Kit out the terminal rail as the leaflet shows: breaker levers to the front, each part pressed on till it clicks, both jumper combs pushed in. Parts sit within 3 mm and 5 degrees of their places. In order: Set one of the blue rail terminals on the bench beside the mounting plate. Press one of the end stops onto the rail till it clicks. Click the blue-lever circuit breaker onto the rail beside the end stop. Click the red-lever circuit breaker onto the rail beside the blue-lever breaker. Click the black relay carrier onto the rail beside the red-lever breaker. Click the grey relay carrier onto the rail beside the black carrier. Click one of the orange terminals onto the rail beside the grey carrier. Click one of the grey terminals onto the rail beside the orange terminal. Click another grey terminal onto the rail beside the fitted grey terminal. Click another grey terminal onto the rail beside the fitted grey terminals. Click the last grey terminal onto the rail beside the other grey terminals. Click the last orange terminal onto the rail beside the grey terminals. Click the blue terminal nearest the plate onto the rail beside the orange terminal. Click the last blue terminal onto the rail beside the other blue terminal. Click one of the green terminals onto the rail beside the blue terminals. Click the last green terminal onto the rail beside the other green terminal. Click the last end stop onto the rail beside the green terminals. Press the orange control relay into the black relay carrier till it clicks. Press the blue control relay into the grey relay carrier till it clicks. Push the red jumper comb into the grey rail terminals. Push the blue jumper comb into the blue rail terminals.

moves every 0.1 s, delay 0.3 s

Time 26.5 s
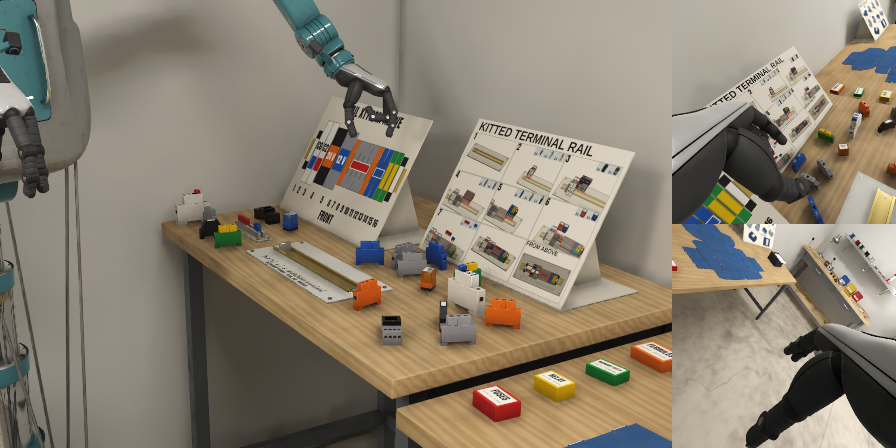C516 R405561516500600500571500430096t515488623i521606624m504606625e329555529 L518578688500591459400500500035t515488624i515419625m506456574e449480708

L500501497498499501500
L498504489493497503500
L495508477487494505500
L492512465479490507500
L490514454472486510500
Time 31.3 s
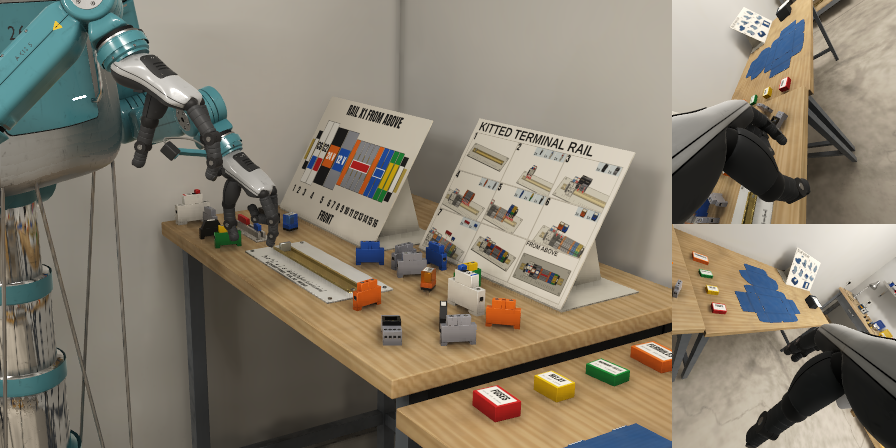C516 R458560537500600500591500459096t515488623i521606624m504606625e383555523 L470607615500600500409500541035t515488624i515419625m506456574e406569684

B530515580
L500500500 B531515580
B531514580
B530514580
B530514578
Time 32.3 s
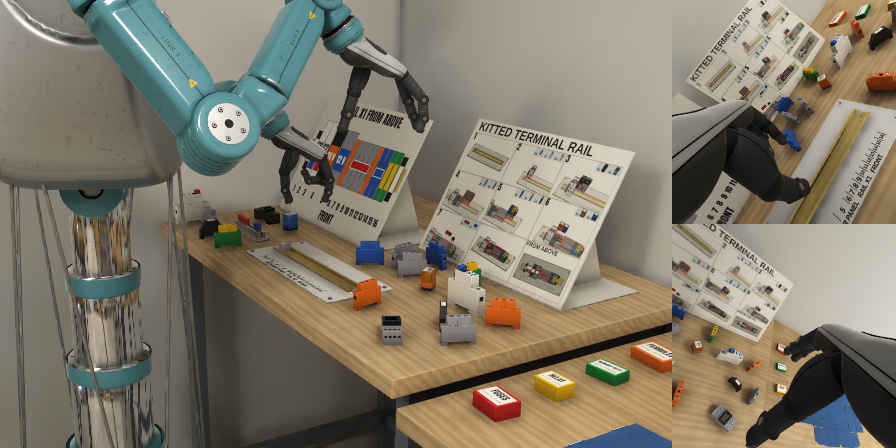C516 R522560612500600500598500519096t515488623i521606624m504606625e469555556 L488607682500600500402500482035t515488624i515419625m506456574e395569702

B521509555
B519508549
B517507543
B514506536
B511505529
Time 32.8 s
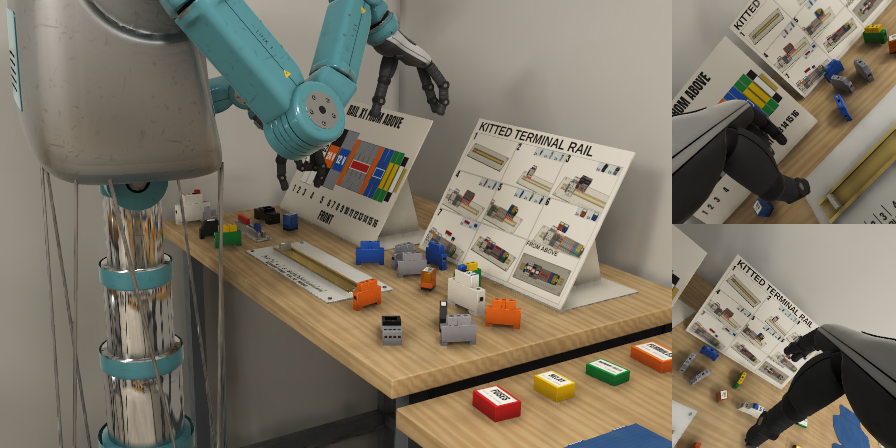C516 R533560650500600500591500542096t515488623i521606624m504606625e493555582 L482607710500600500409500458035t515488624i515419625m506456574e389569706

B508503521
B505502514
hold
hold
hold
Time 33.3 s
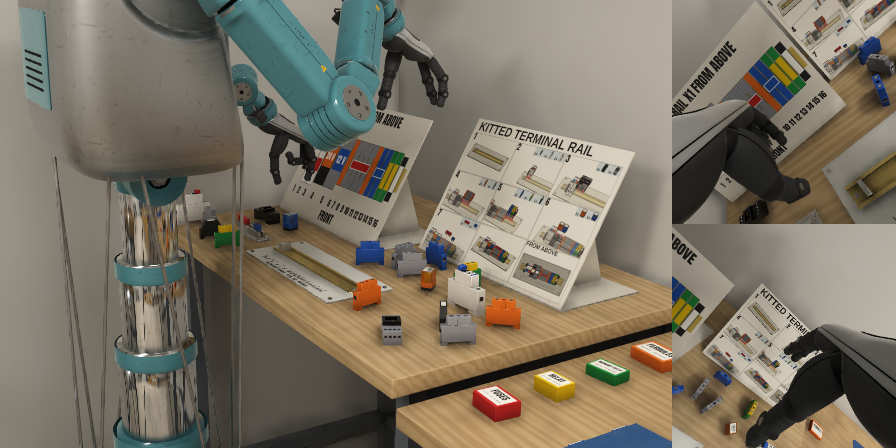C516 R535560664500600500587500550096t515488623i521606624m504606625e502555594 L479607719500600500413500450035t515488624i515419625m506456574e385569708

hold
hold
hold
Ri499500500m500496500
Ri497500500m500476497
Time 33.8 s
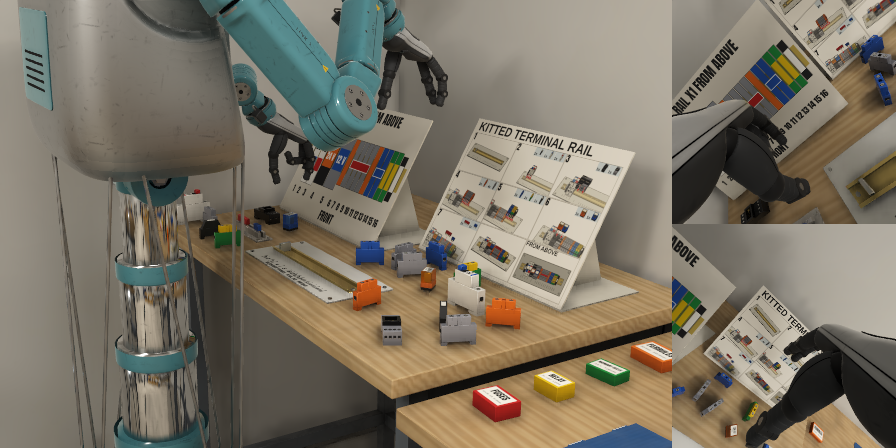C516 R535560664500600500587500550096t515488623i521606624m504606625e502555594 L479607719500600500413500450035t515488624i515419625m506456574e385569707

Ri496500500m501449480
Ri495500500m502444456
Rm502463456
Rm501485471
hold
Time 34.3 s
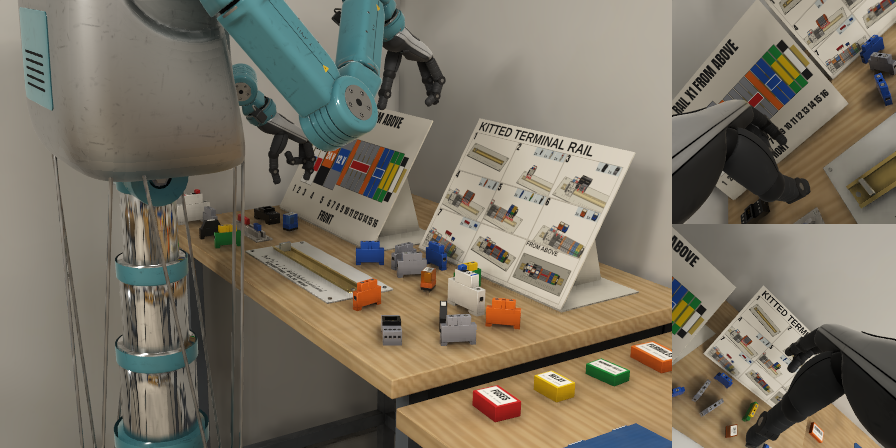C516 R535560664500600500587500550079t515488623i517605624m505558607e502555594 L479607719500600500413500450035t515488624i515419625m506456574e385569707

Rm500499494
hold
hold
L493500508500501500500t500505500i500495500
L483500518t500507500i500493500
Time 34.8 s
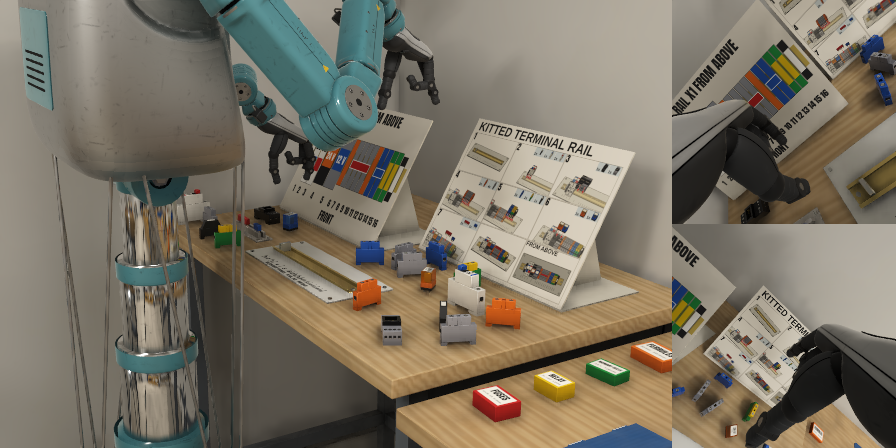C516 R535560664500600500587500550072t515488623i515605624m506544575e502555594 L479607719500600500413500450035t515488624i515419625m506456574e385569707

L468502525500502500500
L453505528500503500500
L443509524500504500500
L439514517500503500500
L440522511500503500500
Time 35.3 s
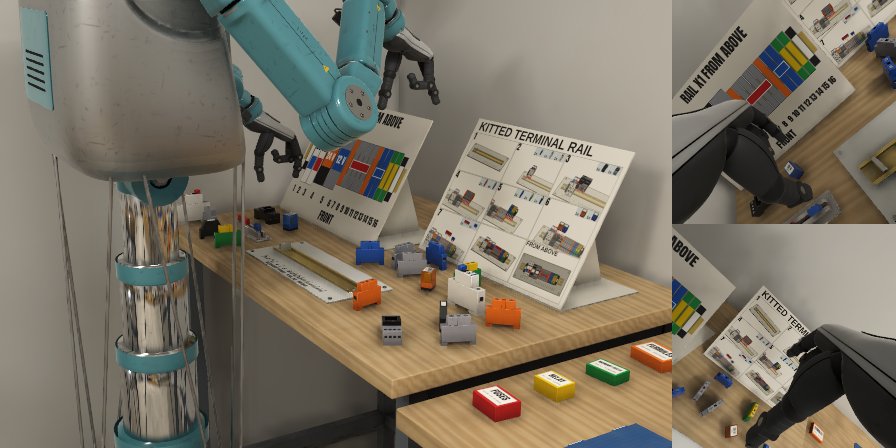C516 R535560664500600500587500550072t515488623i515605624m506544574e502555594 L466608729500600500412500453045t515494624i515412625m506456574e371564714

L445529506
L460532503500501500500
L476530501
L489523500
L497514499
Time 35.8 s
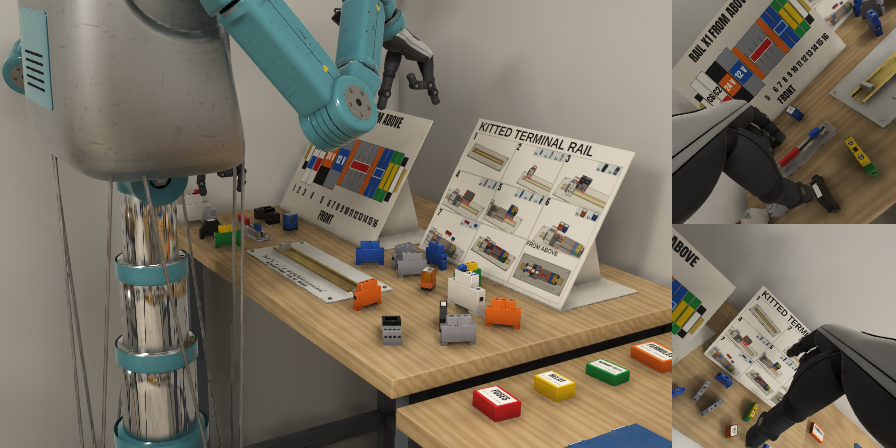C516 R535560664500600500587500550072t515488623i515605624m506544574e502555594 L435622735500600500410500457045t515494624i515412625m506456574e346548716

L500506500
L500502500
hold
hold
hold
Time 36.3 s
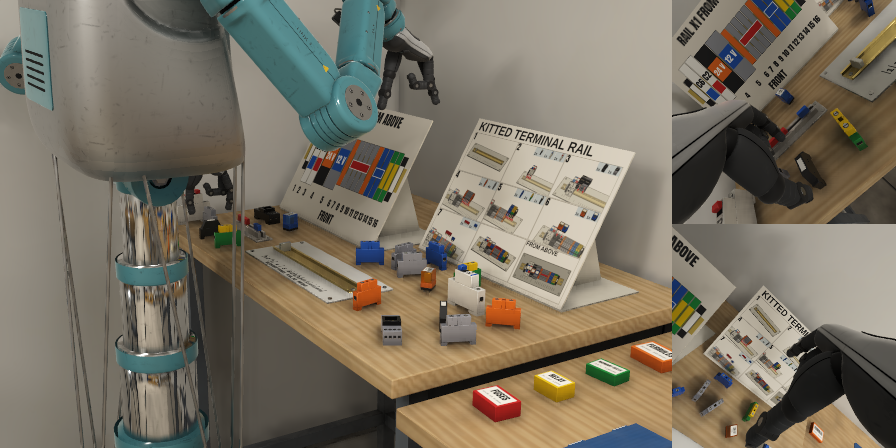C516 R535560664500600500587500550072t515488623i515605624m506544574e502555594 L434628735500600500410500457045t515494624i515412625m506456574e346549714

L501506500500501500500t500497500i500502500
L502513500t501492500i501507500m500500499
L501518501500501501500t500497500i500503500m500500501
L501520501t500494500i500506500m500500499
L500519500t500501500i500499500m500500501
L500516500t500498500i500503500
L500510500t500497500i500505500
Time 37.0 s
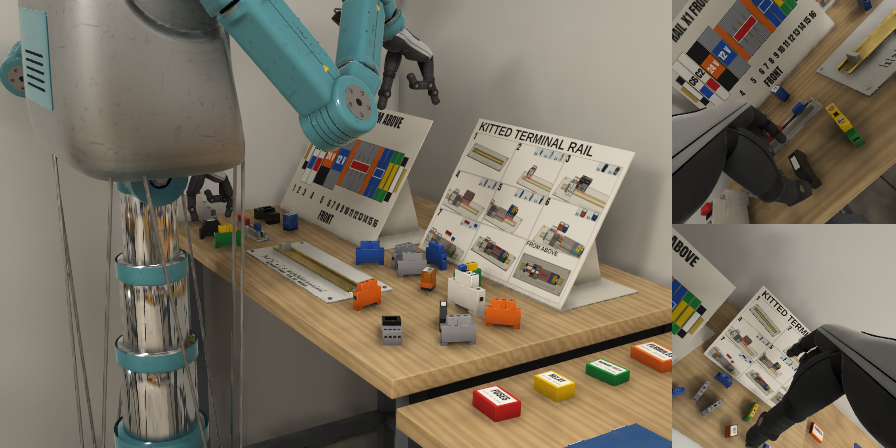C516 R535560664500600500587500550072t515488623i515605624m506544574e502555594 L434634735499600500409499459038t515490624i515416625m506456574e350552714

L500504500t500496500
L500501500t500496500i500505500
Lt501500500i500501500
Lt501493499i501507499m500500498
Lt501485498i501515498m500500497
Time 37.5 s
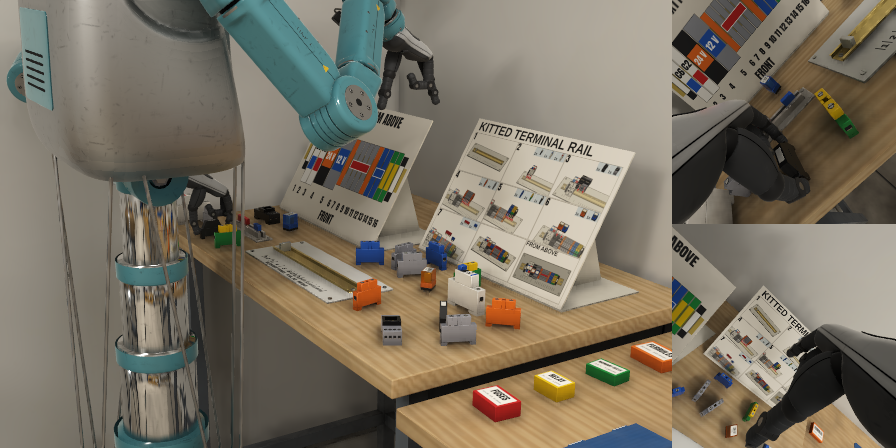C516 R535560664500600500587500550072t515488623i515605624m506544574e502555594 L434640735499600500409499459032t515486624i515422625m506456575e352554713

Lt501480497i502520497
L501496500m500500497
L503487499t501479497i502520496m500500497
L513479498m500500497
L531476495500499500500m500500497
L547477490500498500500t501479496m500500497
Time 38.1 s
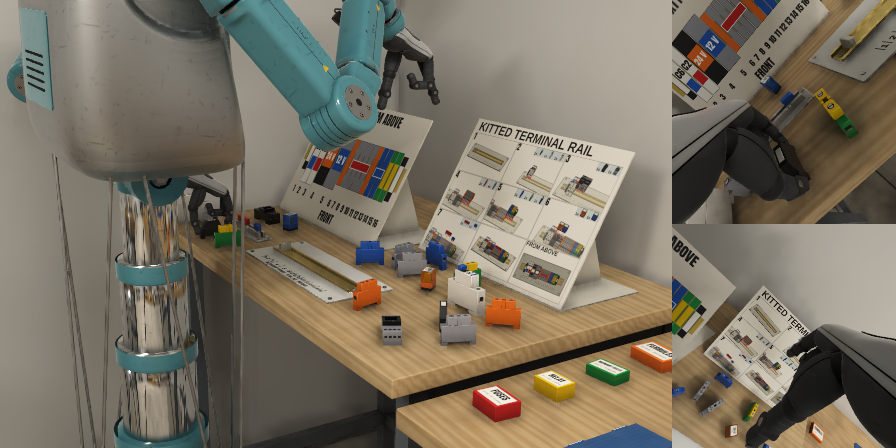C516 R535560664500600500587500550072t515488623i515605624m506544574e502555594 L434638735499600500409499458030t515485624i516424625m506456571e351553713

L555482484500498500500
L557487477500498500500m500500497
L554492470500497499500
L548497462500497499500m500500497e542519471
L539502454500497500500e535513477
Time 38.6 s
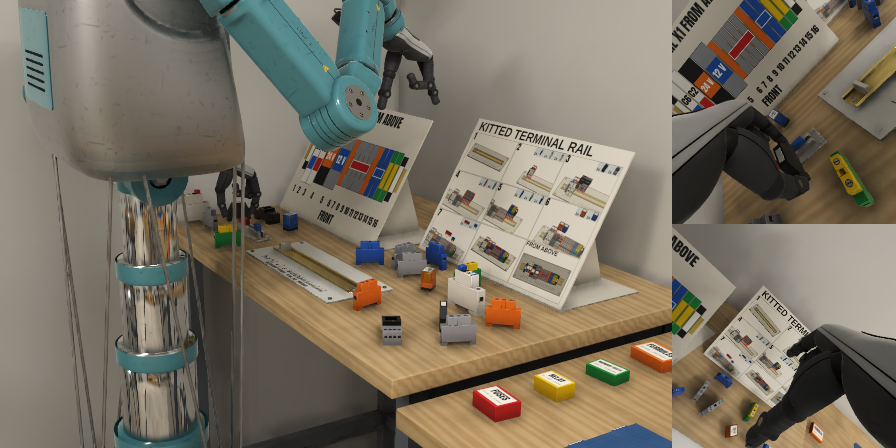C516 R535560664500600500587500550072t515488623i515605624m506544574e502555594 L456627729499600500410499456030t515485624i515424625m506456567e366564708

L527506455e525507489
L515509463500498499500m500499499e515503499
L506511475e509501504
L502510487e505500505
L500508495500500500500e502500504
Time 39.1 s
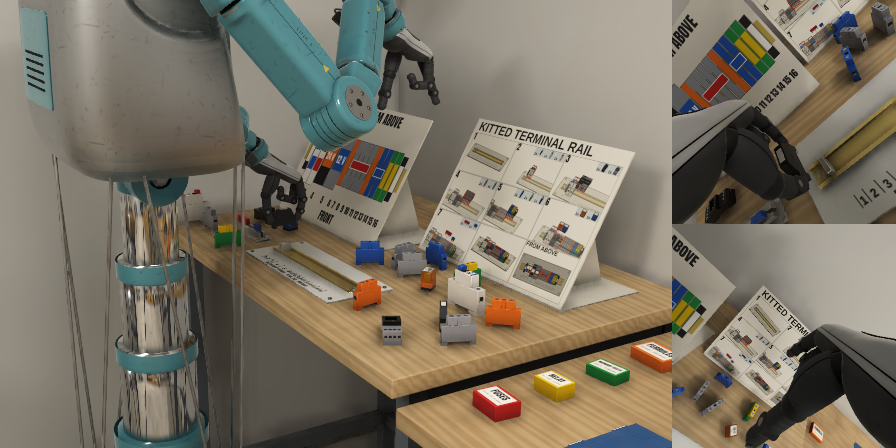C516 R535560664500600500587500550072t515488623i515605624m506544574e502555594 L477628707500600500412500452030t515485624i515424625m506456563e383570699

hold
hold
hold
hold
L500504500499500500500
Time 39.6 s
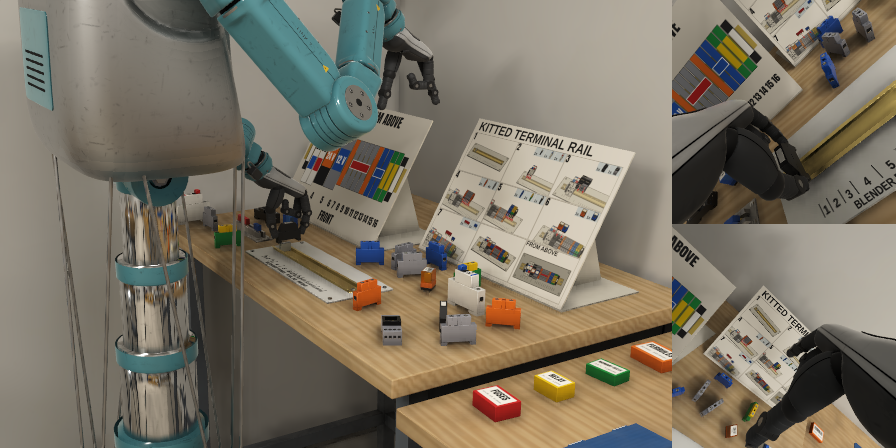C516 R535560664500600500587500550072t515488623i515605624m506544574e502555594 L477632702500600500413500451030t515485624i515424625m506455563e385570700

L499508501499500501500
L499509502
L499509501
L500508501
L500507501
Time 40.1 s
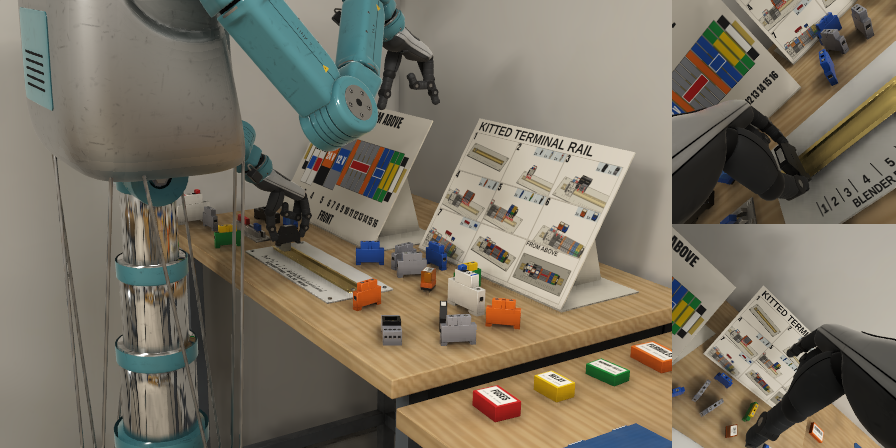C516 R535560664500600500587500550072t515488623i515605624m506544574e502555594 L477634703499600499413499451030t515485624i515424625m506455563e385570701

L499505501
L499504500
hold
hold
hold
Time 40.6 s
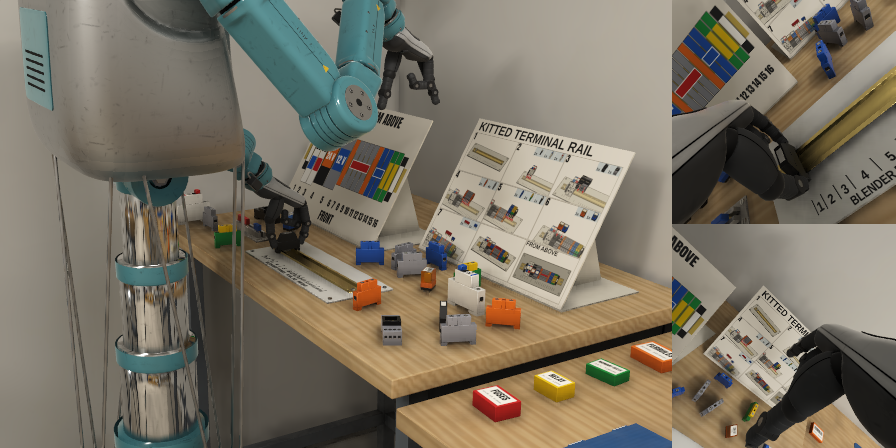C516 R535560664500600500587500550072t515488623i515605624m506544574e502555594 L477637703499600499413499451030t515485624i515424625m506455563e386570700

L499501500t500488498i501511498
Lt500499500i500501500
Lt500501500i500499500
Lt500502500i500499500
Lt500502500i500499500
Lt500503500i500498500
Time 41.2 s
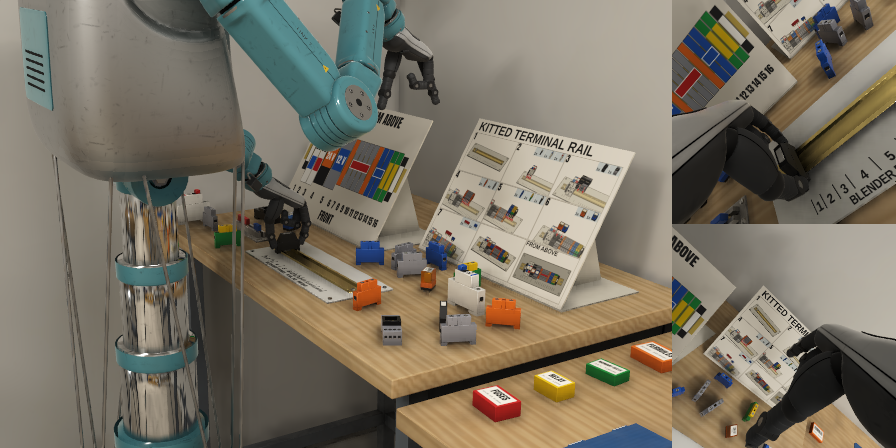C516 R535560664500600500587500550072t515488623i515605624m506544574e502555594 L477637703499600499413499451033t515486624i515422625m506455563e385570700

Lt500504500i500496500
Lt500502500
Lm500501503
Lm500501506
L501497500t500499500
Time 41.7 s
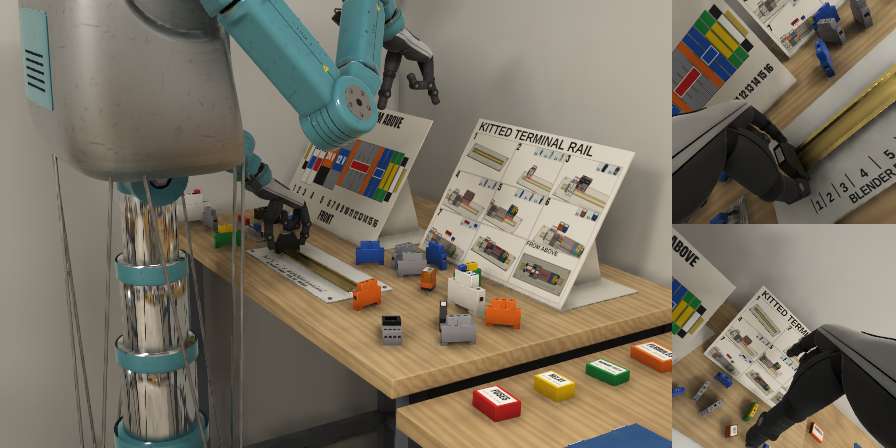C516 R535560664500600500587500550072t515488623i515605624m506544574e502555594 L477638703499600499413499451038t515490624i515418625m506455563e385570700

L501493500m500500506
L500490500t500495500i500505500m500500507
L500490500
L501492500t500495500m500500503
L500496500t501496500i501504500
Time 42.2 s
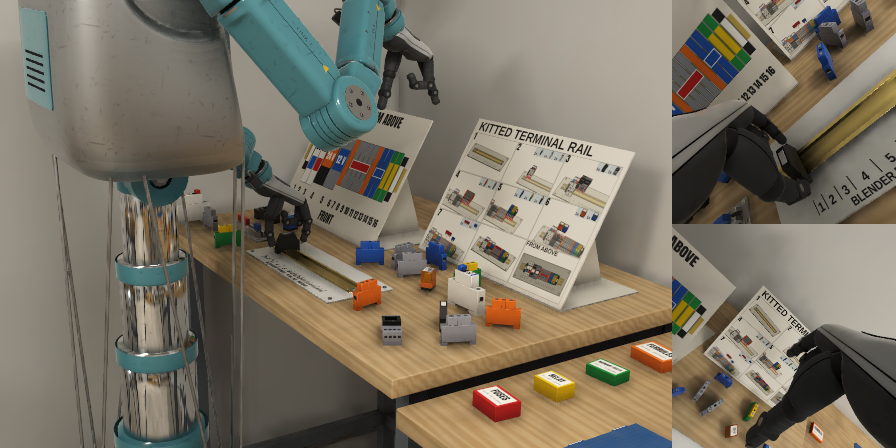C516 R535560664500600500587500550072t515488623i515605624m506544574e502555594 L477635703499600499413499451036t515489624i515418625m506456571e385570700

Lt501500500i500501500
L500500500t500497500i500504500
Lt500491499i500510499m500500497
Lt500496500i500504500m499500500
Lt500496500i500502500m500500501
